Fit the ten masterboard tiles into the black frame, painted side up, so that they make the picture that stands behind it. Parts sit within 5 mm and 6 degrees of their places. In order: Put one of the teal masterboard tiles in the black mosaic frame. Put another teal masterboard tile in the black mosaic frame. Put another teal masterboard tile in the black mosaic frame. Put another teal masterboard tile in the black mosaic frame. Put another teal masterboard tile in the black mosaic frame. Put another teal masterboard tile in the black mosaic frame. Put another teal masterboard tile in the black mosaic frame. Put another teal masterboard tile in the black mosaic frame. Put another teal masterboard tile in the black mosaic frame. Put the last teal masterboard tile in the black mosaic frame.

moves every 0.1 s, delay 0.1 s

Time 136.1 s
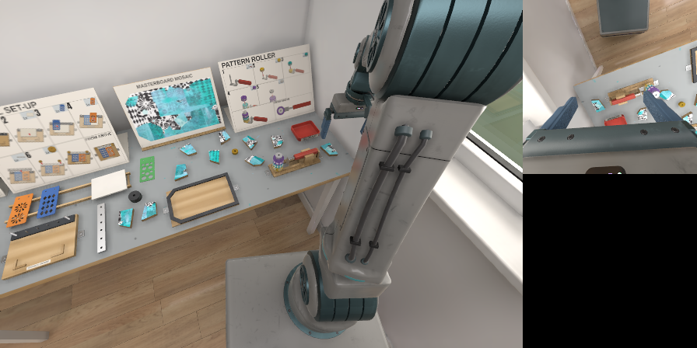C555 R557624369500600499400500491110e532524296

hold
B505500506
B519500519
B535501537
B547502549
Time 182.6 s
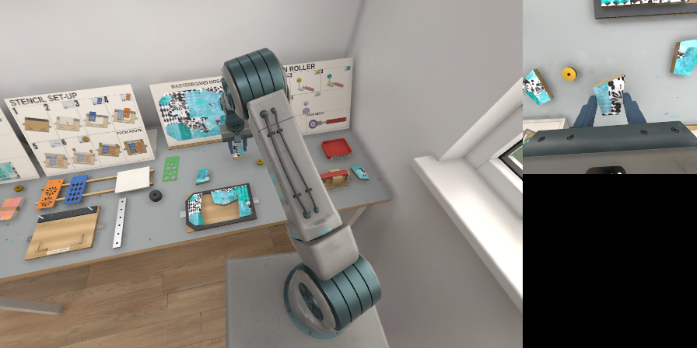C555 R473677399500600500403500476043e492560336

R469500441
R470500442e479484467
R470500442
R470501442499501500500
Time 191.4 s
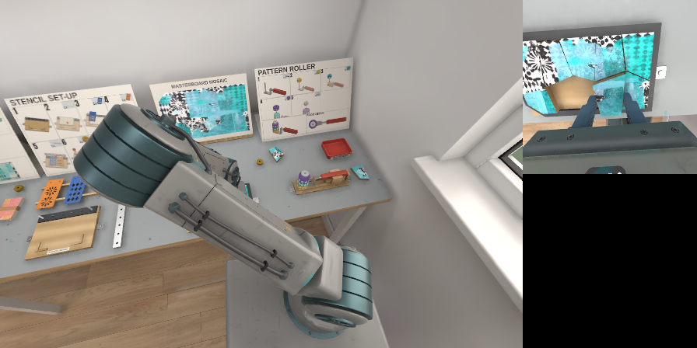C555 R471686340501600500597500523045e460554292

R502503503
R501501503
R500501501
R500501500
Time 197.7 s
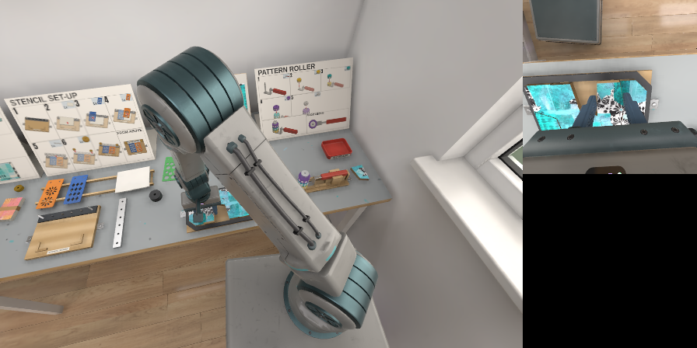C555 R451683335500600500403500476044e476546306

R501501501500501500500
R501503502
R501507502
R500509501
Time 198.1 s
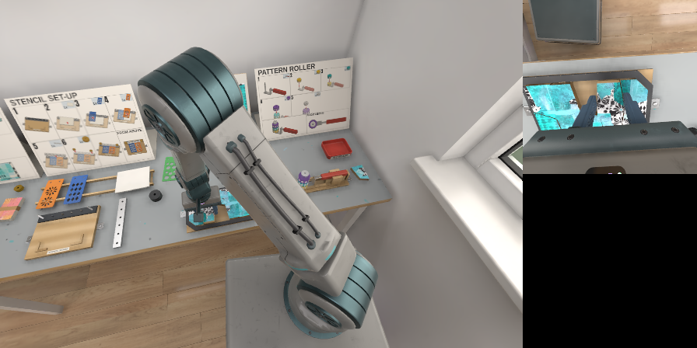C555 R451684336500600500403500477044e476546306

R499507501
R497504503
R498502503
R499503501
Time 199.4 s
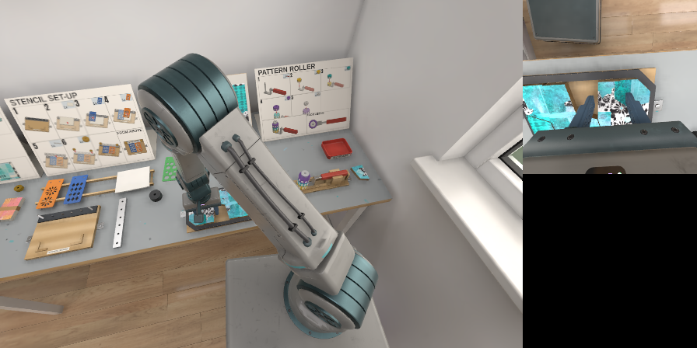C555 R451687337500600500403500477051e474549308

R525463508500516500500
R542468513500526500500
R553471518500533500500
R556472519500535499500
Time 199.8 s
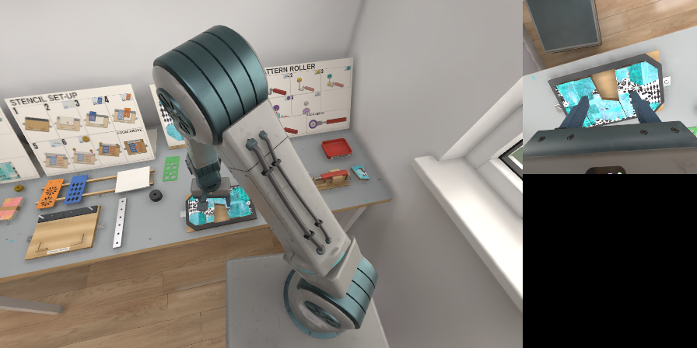C555 R462674340500600500400500503070e483539303

R556473518500535499500e526483490
R556474519500535500500e525485490
R557474519500535500500
R557474519500535500500
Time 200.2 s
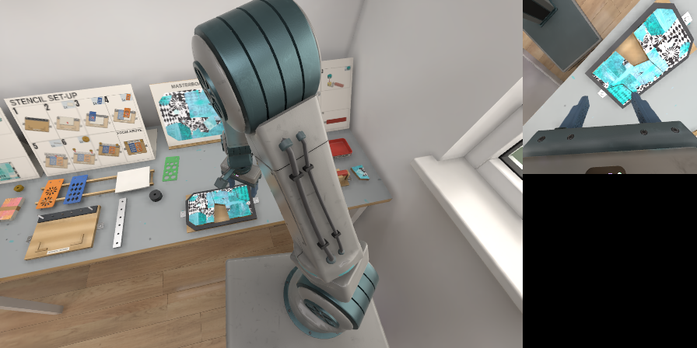C555 R485662348499600500414499551070e495532300

R556474518499535499500
R556475518499535499500
R557478519500536499500
R559482519500537499500
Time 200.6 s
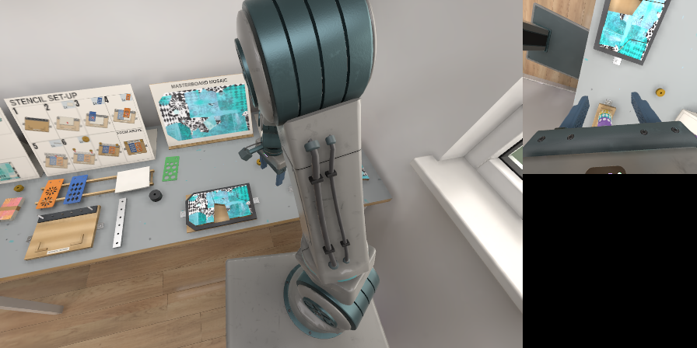C555 R508652355499600500448500586070e504527297

R560489520500537499500
R561496520500537500500
R561504520500537500500
R561509519500536500500
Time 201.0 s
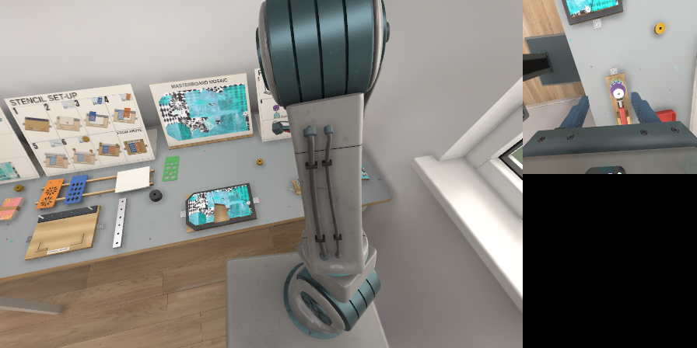C555 R532648362499600500499500600070e509528302

R560514519500535499500
R559517519500535499500
R559519519500535500500
R559519519500535500500
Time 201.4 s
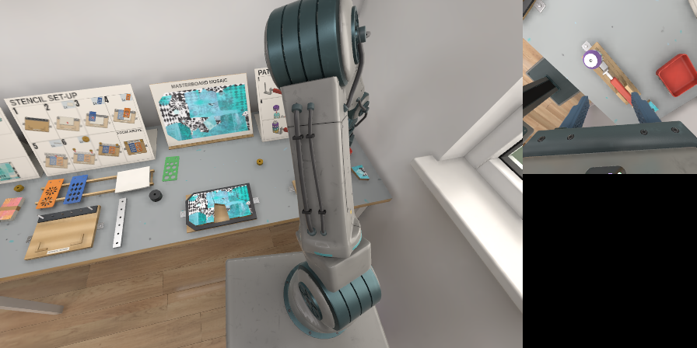C555 R556654370500600499547501588070e511536319

R559519519501535500500
R559518519501535499500e521536542
R558519518500535499500
R555521518500533500500
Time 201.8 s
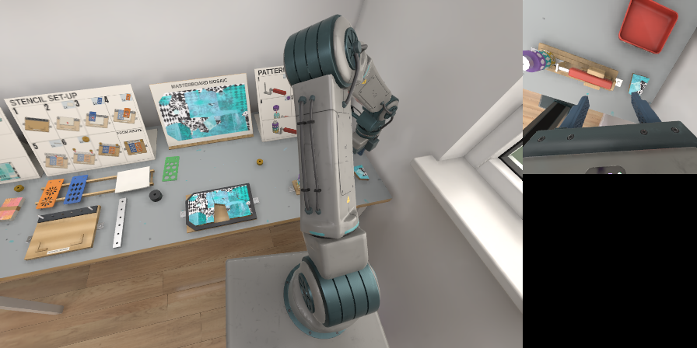C555 R580661378500600500584500555070e519549337

R544530514501527500500
R531537509501519500500
R515539505501510500500
R505533503
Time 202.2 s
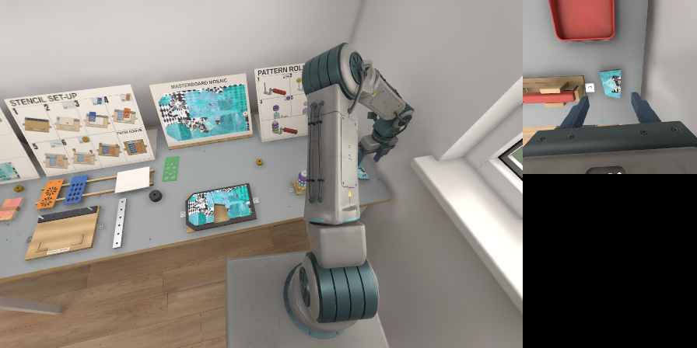C555 R597674383499600500597501523070e530565350

R500520500
R499507500500499499500
R499500500
hold
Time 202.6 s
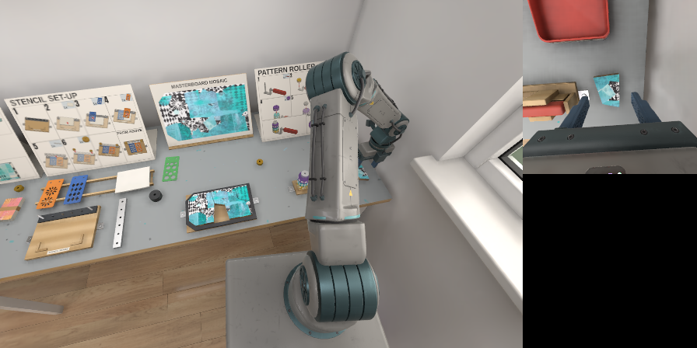C555 R597681383500600500597500523070e533571353

hold
R500509498500497500500
R499518497500494500489
R500522498500494500500
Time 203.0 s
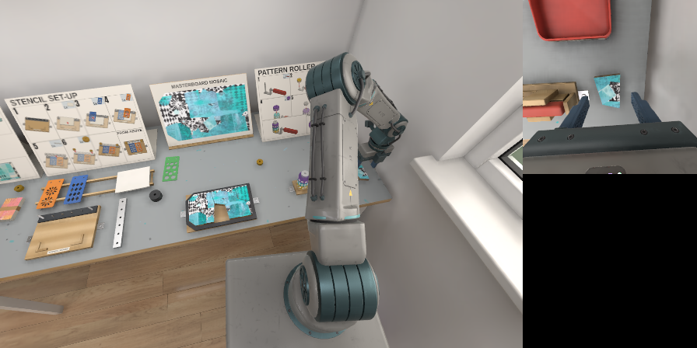C555 R597683382500600500597500525067e534571353

R500518499
R500511499
R499505500500500500482
hold
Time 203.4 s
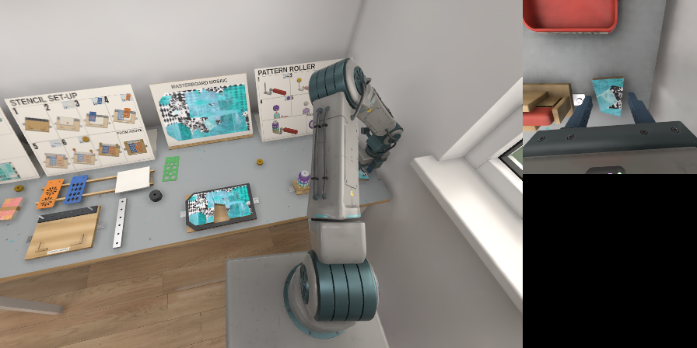C555 R597690382500600500596500529045e536574354

R500501500
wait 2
R501484500
R500467500
R499453500500499500500e487474487
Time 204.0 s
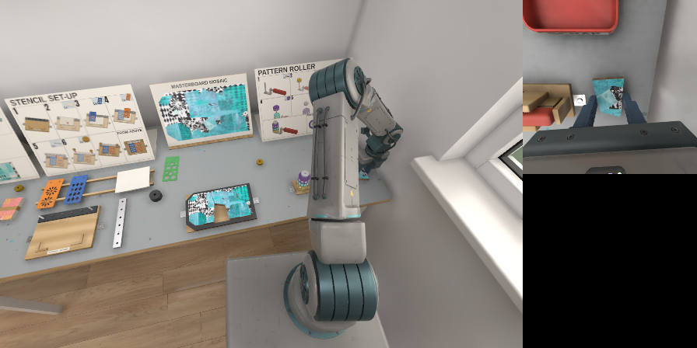C555 R597688382500600500596500529043e535574354

R495450498500496500500e484472484
R481454494500488500500
R465461489500478500500
R450474484499469500500
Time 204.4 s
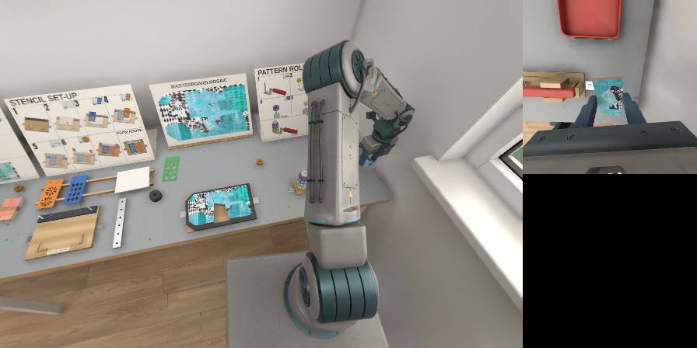C555 R594669381500600500593500536043e529561347

R442484482499463500500
R438491480499460500500
R437492480500460500500
R437492480500460500500
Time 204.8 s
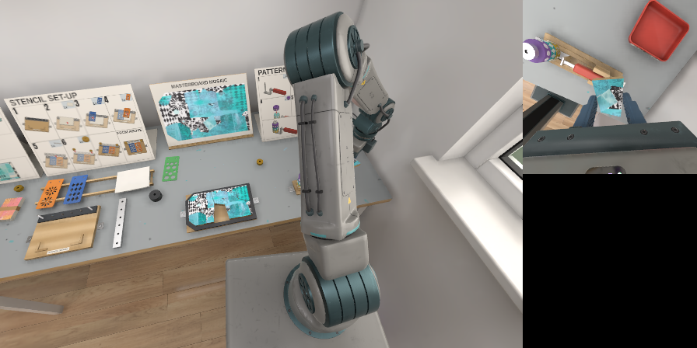C555 R572661374500600500566500575043e518546333

R437492480500460500500
R437493480499460500500
R438495480499460500500
R437499480499460500500
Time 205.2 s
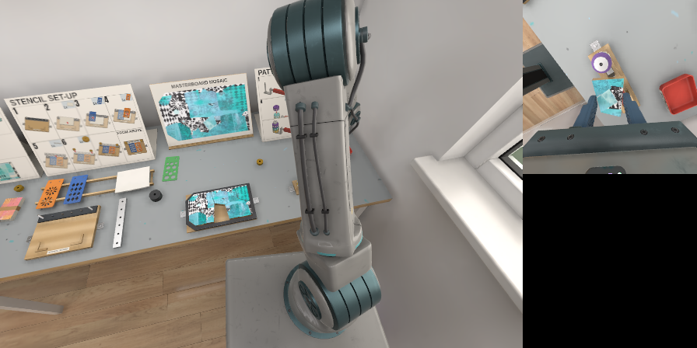C555 R547658366501600500515500599043e511535318

R437503480500460501500
R437508480500460501500
R439511480500460500500
R439515480500460500500e481502492
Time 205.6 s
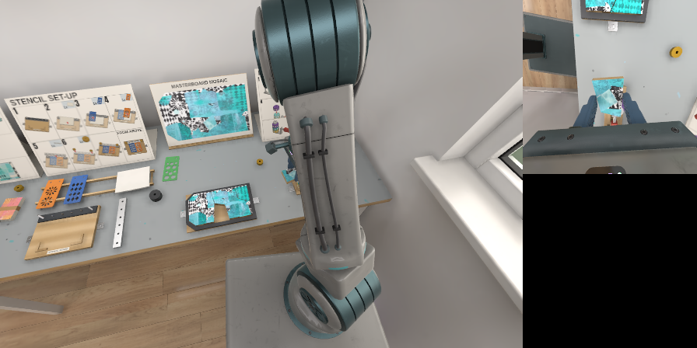C555 R521659358500600500459500591043e507531307

R439517480500460501500
R439518480499460501500
R440518481499461500500
R440519481500461500500
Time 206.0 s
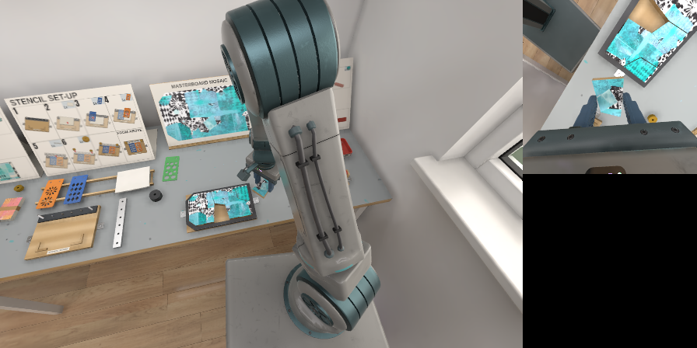C555 R496666351500600500416500555043e499532305

R439519480500461501500
R441520480500461501500
R446522482500464501500
R461525487500475501500
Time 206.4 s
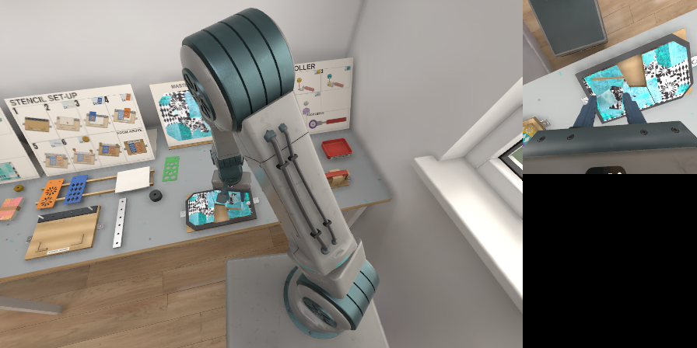C555 R472674343500600500400500502043e488537306

R478526493500486501500
R492518498
hold
R501500500500500500500
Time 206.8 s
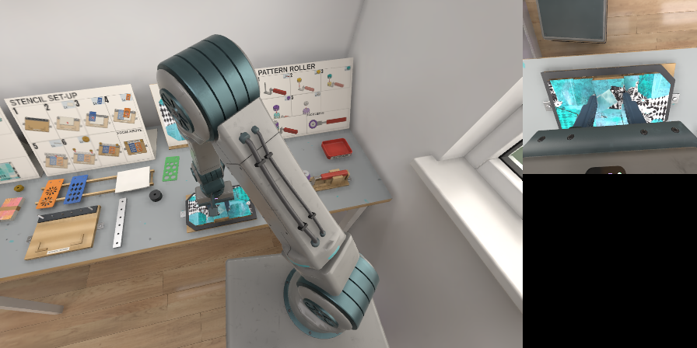C555 R461684339500600500403500477043e480544309

hold
hold
R500505500
R500510500500501500500
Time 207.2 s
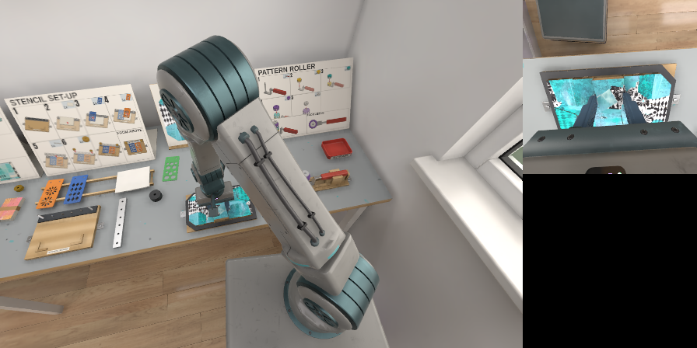C555 R461684339500600500403500477043e480544310

R500510501
R499505503
R500502502
R500502501
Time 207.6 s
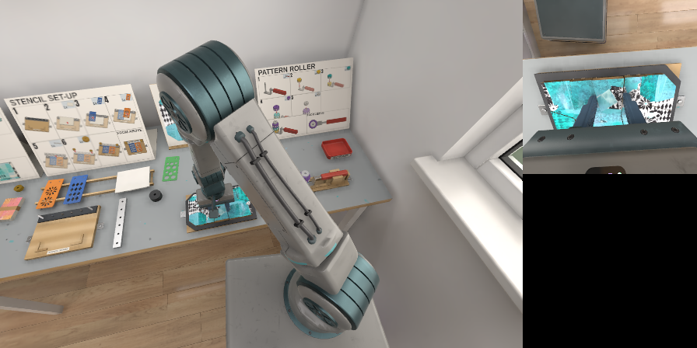C555 R461687340500600500403500478043e479547312

R500502500
R500501500500500500507
hold
hold
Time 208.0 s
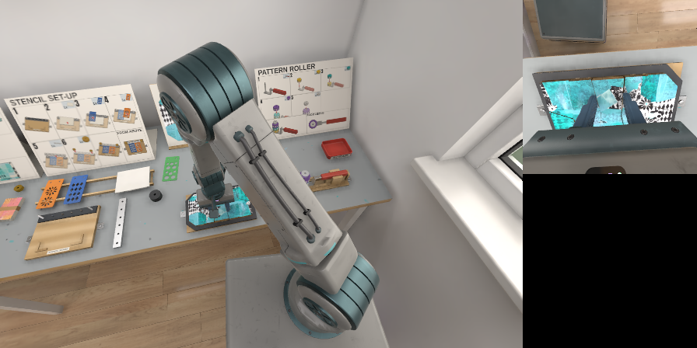C555 R461688340500600500403500478050e479547312

hold
hold
hold
R500485500
R500470501500500500540
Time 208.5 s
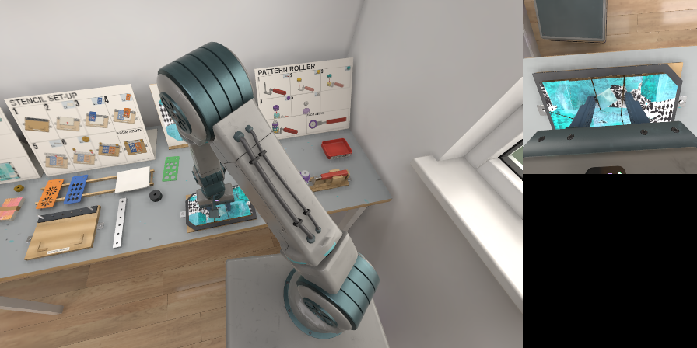C555 R461688340500600500403500478050e479547312

R499456506500500500540
R498453512500500500536
R497458515
R498469512
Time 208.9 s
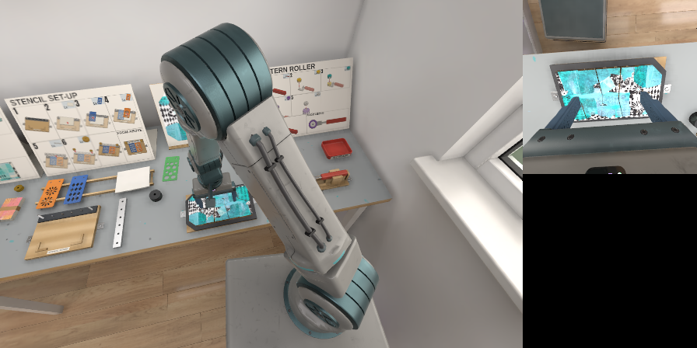C555 R460672343500600500403500478101e485538304

R499483507
hold
hold
hold
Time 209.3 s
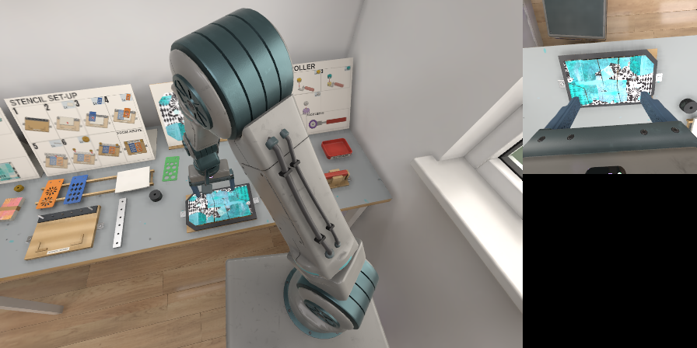C555 R460664346500600500403500478101e489535301

hold
R500500500
hold
hold
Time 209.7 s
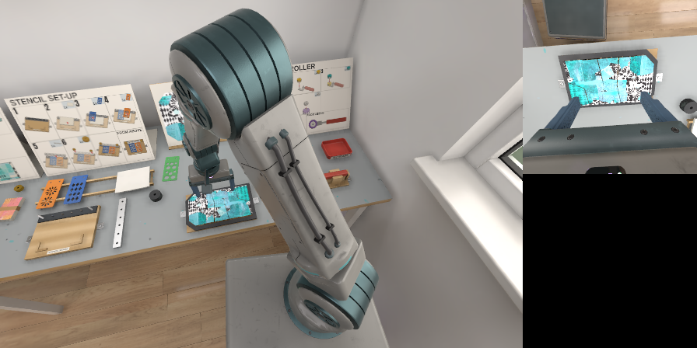C555 R460664346500600500403500478101e489535301

hold
hold
hold
hold
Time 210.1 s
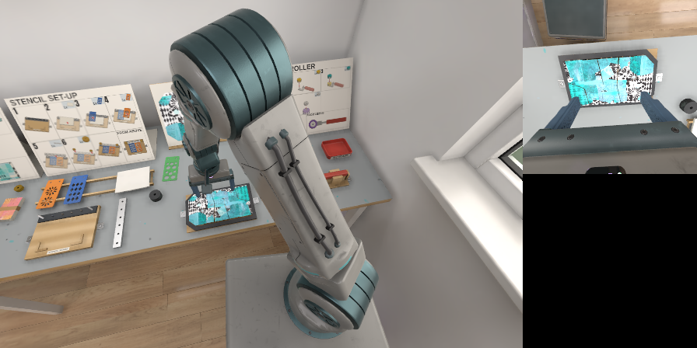C555 R460664346500600500403500478101e489535301

done
